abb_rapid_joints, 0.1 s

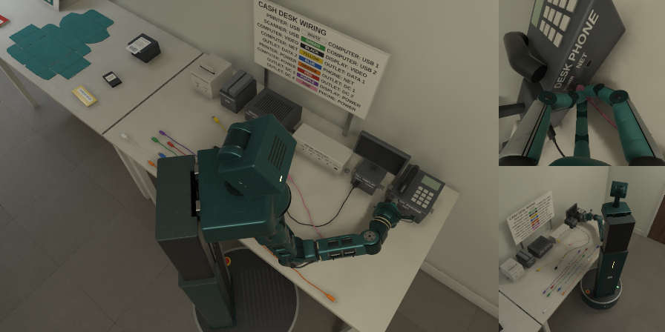R joints 3 10 95 74 -51 112, 589 140 54, 51 54 -67, -47 -48 -74, 1, tips 0 -1 145, 11 6 152, -11 6 152. Torso joints 595. Base. Camera 21 -381 1292, 4 53 -85, 99 -11 -3
MoveAbsJ [2.7,10.5,95.0,74.1,-51.1,112.5], vmax, fine, tool0;
g_MoveTo 1.0;
Set_thumb [0.0,-0.8,145.4];
Set_index [11.2,6.5,151.9];
Set_middle [-10.9,6.3,152.0];
Set_torso [594.7];
Set_base [0.0,0.0,0.0];

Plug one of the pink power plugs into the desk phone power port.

MoveAbsJ [2.2,11.0,94.3,73.9,-50.6,112.5], vmax, fine, tool0;
g_MoveTo 6.1;
Set_thumb [0.0,1.3,144.0];
Set_index [-16.8,-4.5,132.9];
Set_middle [17.1,-4.7,133.0];
